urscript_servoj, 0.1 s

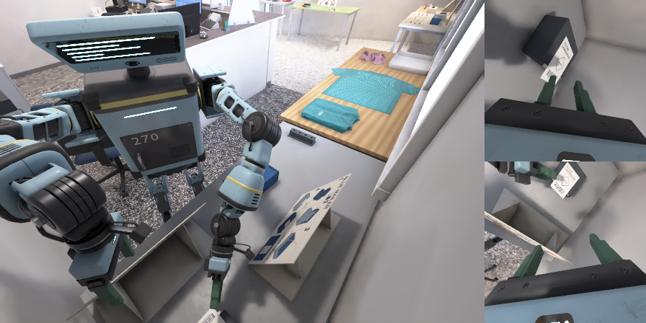R joints 127 14 -109 60 110 -85 -38, 604 -117 389, 17 -1 -99, 97 -17 17, 90. L joints 109 13 -136 79 7 -22 28, 653 41 141, 72 -42 -56, 49 -28 83, 36. Torso joints 498. Base. Camera 840 53 860, -67 26 -70, 37 93 -1
servoj([2.2233, 0.2362, -1.9086, 1.0420, 1.9279, -1.4795, -0.6548]) # right
rq_move(47) # right
servoj([1.8937, 0.2333, -2.3698, 1.3822, 0.1161, -0.3814, 0.4871]) # left
rq_move(173) # left
set_torso([0.498])
set_base([0.000, 0.000, 0.0000])

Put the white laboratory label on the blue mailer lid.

servoj([2.2271, 0.2357, -1.9078, 1.0433, 1.9279, -1.4806, -0.6531]) # right
servoj([1.7860, 0.3070, -2.2270, 1.3901, 0.0501, -0.4141, 0.4980]) # left
